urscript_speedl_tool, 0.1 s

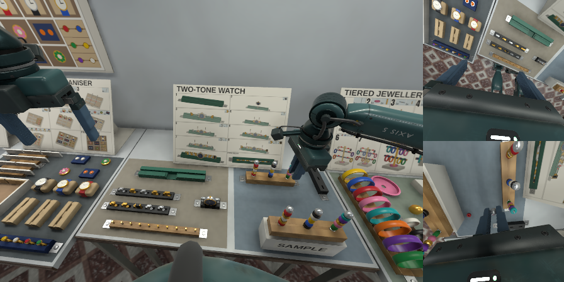R 246 382 311, 0 100 1, -3 -1 100, 13. L -300 202 257, -1 100 1, 99 0 11, 110. Base. Camera 491, 0 64 77, 100 0 0

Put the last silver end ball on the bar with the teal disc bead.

speedl(in_tool([-0.026, 0.042, -0.022, 0.00, 0.01, -1.25]), a=5) # right
rq_move(254) # right
speedl(in_tool([0.000, 0.000, 0.000, 0.00, 0.00, 0.00]), a=5) # left
rq_move(0) # left
set_base([0.000, 0.000, 0.00])
